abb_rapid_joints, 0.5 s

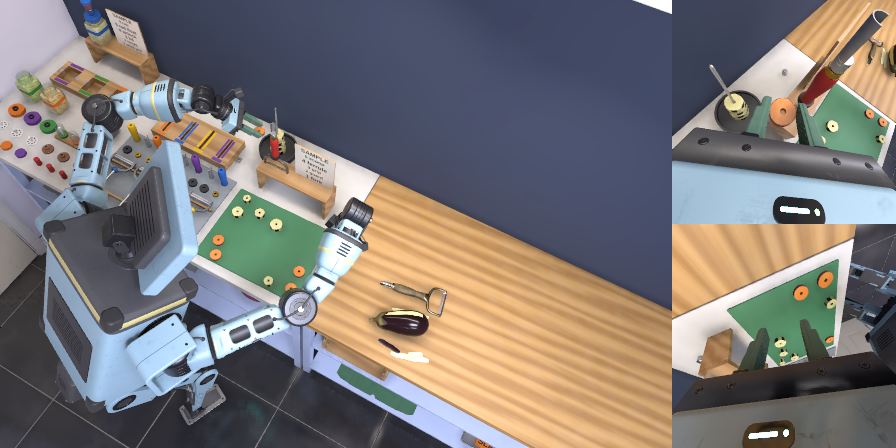R joints 114 21 -60 48 90 -116 -74, 611 -204 181, -26 26 -93, -94 -30 18, 44. L joints 139 51 -104 89 -71 45 -5, 662 233 265, 58 -50 -65, -64 -77 1, 35. Torso joints 410. Base. Camera 100 -737 1612, 35 34 -87, 77 -64 5
T_ROB_R: MoveAbsJ [113.8,21.0,-60.4,48.2,90.5,-115.7,-74.4], vmax, fine, tool0;
T_ROB_R: g_MoveTo 44.1;
T_ROB_L: MoveAbsJ [139.3,51.2,-103.8,88.6,-71.4,45.1,-4.8], vmax, fine, tool0;
T_ROB_L: g_MoveTo 35.2;
Set_torso [410.3];
Set_base [0.0,0.0,0.0];

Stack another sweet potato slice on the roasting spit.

T_ROB_R: MoveAbsJ [113.7,21.0,-60.4,48.3,90.5,-115.8,-74.3], vmax, fine, tool0;
T_ROB_L: MoveAbsJ [131.7,38.4,-96.5,54.9,-62.6,53.0,-24.5], vmax, fine, tool0;
T_ROB_L: g_MoveTo 30.1;
